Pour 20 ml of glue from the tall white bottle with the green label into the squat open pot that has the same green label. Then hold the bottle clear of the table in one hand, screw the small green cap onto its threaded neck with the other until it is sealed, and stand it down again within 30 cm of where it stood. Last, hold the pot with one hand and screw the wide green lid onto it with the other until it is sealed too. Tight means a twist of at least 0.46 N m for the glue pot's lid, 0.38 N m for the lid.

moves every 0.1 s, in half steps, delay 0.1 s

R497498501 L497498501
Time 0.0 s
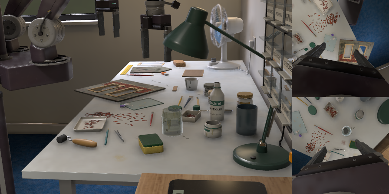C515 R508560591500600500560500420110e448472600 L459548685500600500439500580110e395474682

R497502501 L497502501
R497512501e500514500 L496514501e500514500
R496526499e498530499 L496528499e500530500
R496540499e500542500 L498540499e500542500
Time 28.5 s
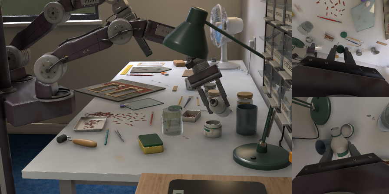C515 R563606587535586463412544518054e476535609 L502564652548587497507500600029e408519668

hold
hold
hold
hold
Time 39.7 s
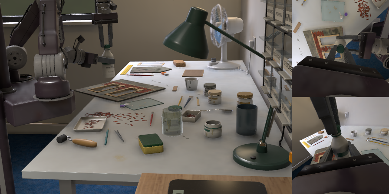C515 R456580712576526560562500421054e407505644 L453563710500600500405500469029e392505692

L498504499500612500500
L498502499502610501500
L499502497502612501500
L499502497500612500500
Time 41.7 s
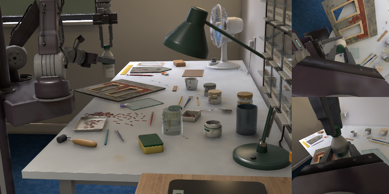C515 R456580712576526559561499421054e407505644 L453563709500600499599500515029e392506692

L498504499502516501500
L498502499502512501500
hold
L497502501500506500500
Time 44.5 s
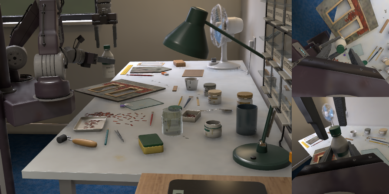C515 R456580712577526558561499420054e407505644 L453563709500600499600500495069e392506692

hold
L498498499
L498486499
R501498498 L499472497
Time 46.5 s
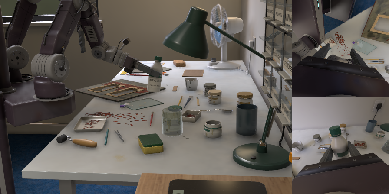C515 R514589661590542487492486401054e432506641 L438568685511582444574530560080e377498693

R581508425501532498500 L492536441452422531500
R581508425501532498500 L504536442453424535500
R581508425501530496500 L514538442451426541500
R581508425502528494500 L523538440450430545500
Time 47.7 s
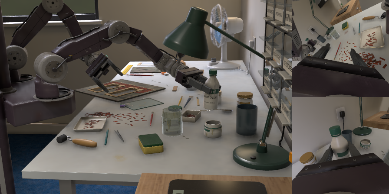C515 R565596615568530433431497428054e470538637 L467593646554537424429568482080e398510692

R507550490499506491500 L610534439431452539500
R501534498 L606532444431456531500
R497516501 L596528449435464519500
L582524455440470510500
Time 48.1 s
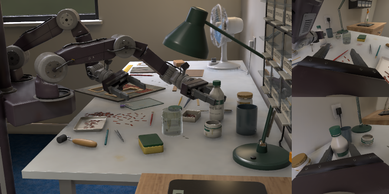C515 R568606612567525430428500431054e474552637 L491601634570518431429526435080e415527682

L561518467453478504500
L539510477468484500500
L519502487482492498500
hold
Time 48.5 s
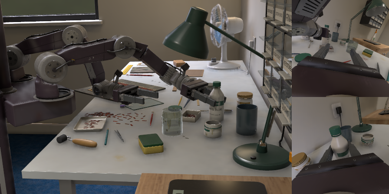C515 R568606612567526430428500431054e475553637 L503605628579502438438501421080e423544673

hold
hold
hold
hold
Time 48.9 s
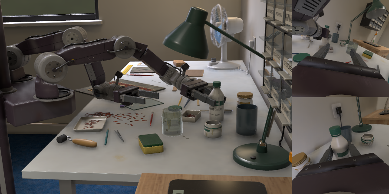C515 R568606612567526430428500431054e475553637 L503605627579500439439500421080e423546672

hold
R495494503
hold
L497496501
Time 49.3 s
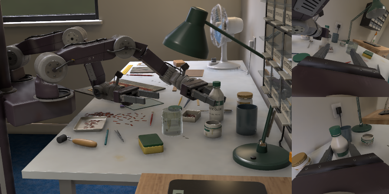C515 R568606613567526430428500431054e475553637 L503605627579500439439500421080e423546672

hold
hold
R498502499
R498504499
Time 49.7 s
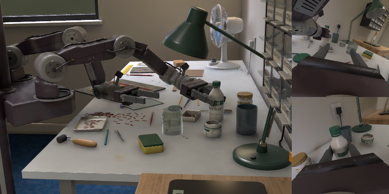C515 R568606613567526430428500431054e474553637 L503604627579500439439500421080e423546672

hold
hold
R496498501500500500531
hold
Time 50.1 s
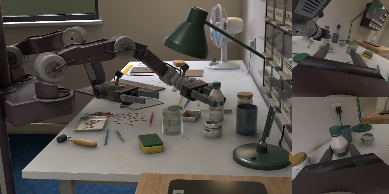C515 R568607612567526430428500431054e475553637 L503604627579500439439500421080e423546672

hold
hold
R495496503
R483488513
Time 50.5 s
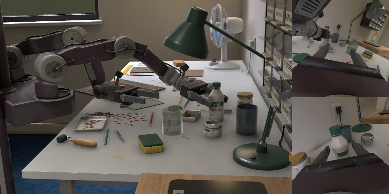C515 R568607613567526430428500431085e475553637 L503604627579500439439500421080e423546672

R467478529499500502500
R446466544500500506500
R429460544500500515500
R412464512499498535500
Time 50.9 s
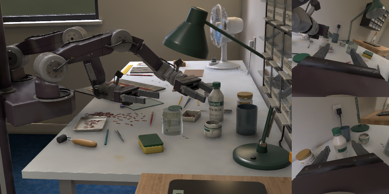C515 R560602620566528431428497430085e471547640 L503604627579500439439500421080e423546672

R402470471500498559500
R397474448503498568500
R397478442506498565500
R401480437513498563500
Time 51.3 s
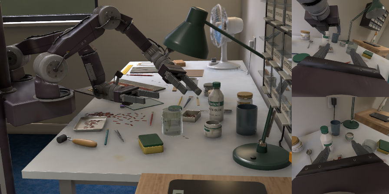C515 R540597614553552433437471428085e462524636 L503604627579500438438500421080e423546672

R409482431520500561500
R435492427528500557500
R465504426535500549500
R506516428541498536500
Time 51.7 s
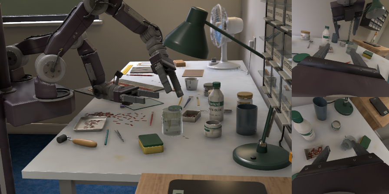C515 R524594600527579445453461421085e453509622 L503604627579500439439500421080e423546672

R543524432543494524500
R568532438539488510500
R581534444534482500500
R586532448528478490500
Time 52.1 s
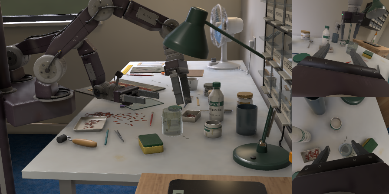C515 R534601586516595472464480409085e461514607 L503604627579500439439500421080e423546672

R584530449524478485500
R568524459518480483500
R550516470511484485500
R526506485506492489500 L497498501
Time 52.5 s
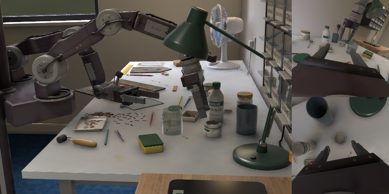C515 R550607576527596491477498403085e470525595 L503604627579500439439500421080e423546672

R508500496
hold
hold
hold
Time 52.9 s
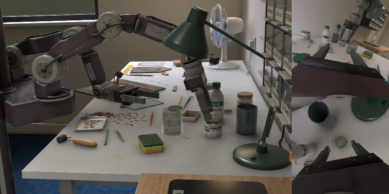C515 R552607575530595494479500402085e471528593 L503604627579500439439500421080e423546672

hold
R497498501
hold
hold
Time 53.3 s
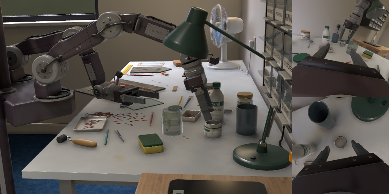C515 R552608575530595493479500402085e471528593 L503604627579500439439500421080e423546672

R497498501
hold
R497498501
R500506500500500500496
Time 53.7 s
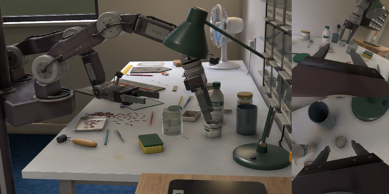C515 R552608575530595493479500402085e471528593 L503604627579500439439500421080e423546672

R503520499
R505532497
R505540497
R505540497
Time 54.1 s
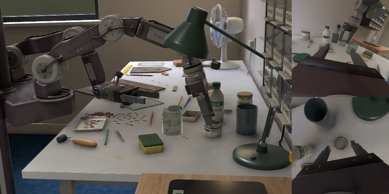C515 R554613575530595493479500402081e472530593 L503604627579500439439500421080e423546672

R505534497
R507528498
R506524500
R503518499
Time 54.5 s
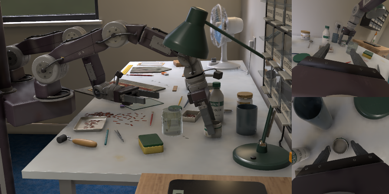C515 R555621574530595493479500402081e475535592 L503604627579500439439500421080e423546672

R500508500
hold
hold
hold
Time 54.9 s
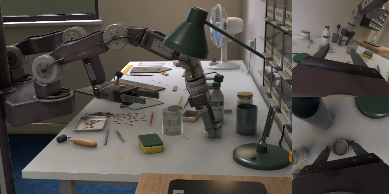C515 R556623574530595493479500402081e476538592 L503604627579500439439500421080e423546672

hold
hold
R498496499
hold
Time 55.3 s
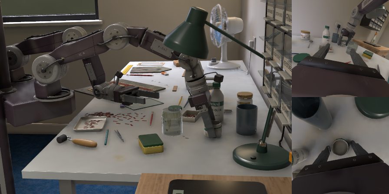C515 R556623574530595493479500402081e476537592 L503604627579500439439500421080e423546672

R496496499
hold
hold
R497498501500500500460
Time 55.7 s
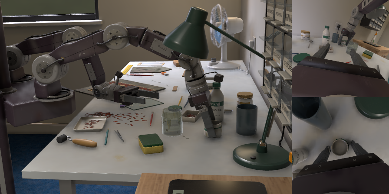C515 R556623574530595493479500402081e476537592 L503604627579500439439500421080e423546672

R497498501500500500460
R497498501500500500460
R498496499501500498460
R498496499499500497490
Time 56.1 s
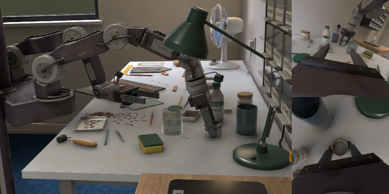C515 R556623574530595493479500402057e476538592 L503604627579500439439500421080e423546672

R498496499498500499490
R497494501500500500490
R497476501
R495454503500498500500
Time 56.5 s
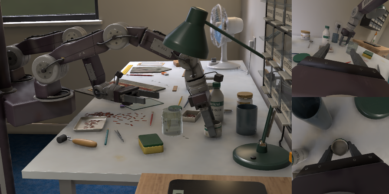C515 R556622574531595493479500402057e476537592 L503604627579500439439500421080e423546672

R489430507500494500500
R480416517499488502500
R463420538501472504500
R446432556503458505500
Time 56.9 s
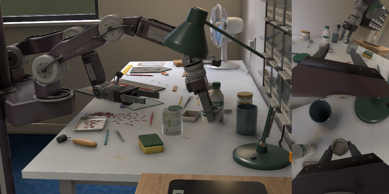C515 R553608577531595495485500401057e472530593 L503604627579500439439500421080e423546672

R436442570503450505500
R430450574503444505500
R424466579503442503500
R422484580504440501500
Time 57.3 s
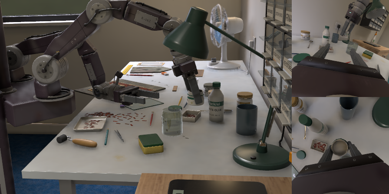C515 R541597591528596507522500403057e462516597 L503604627579500439439500421080e423546672

R421504582503440499500
R424520579503442499500
R428532576501446498500
R434538569501452498500
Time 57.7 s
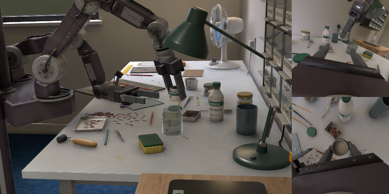C515 R525599608524595519560501420057e452507601 L503604627579500439439500421080e423546672

R444532556500462500500
R458522539500472500500
R477512520500484500500
hold
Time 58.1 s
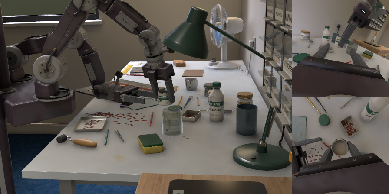C515 R516605618519595524578500438057e449505604 L503604627579500439439500421080e423546672

hold
hold
L509498492
L523498482
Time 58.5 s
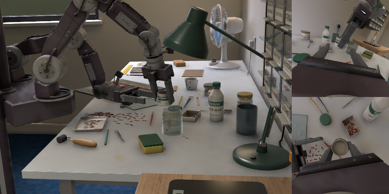C515 R516605618519595524579500438057e449505604 L503604627579500439439500421080e423546672

L536500474
L544500468
L542500467
L536498472
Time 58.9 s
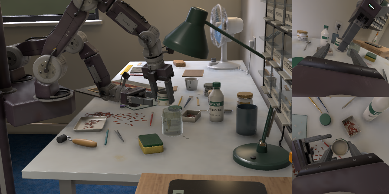C515 R516605618519595524579500438057e449505604 L512605621579500438438500421080e424551669

L531496476
L525496481
L512496487
hold
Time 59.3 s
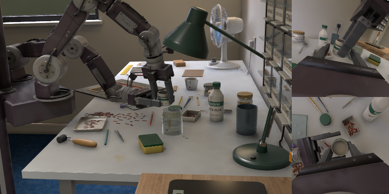C515 R516605618519595524579500438057e449505604 L518605616579500438438500421080e424556667

hold
L497498501
L497498501500500500460
L497498501500500500460
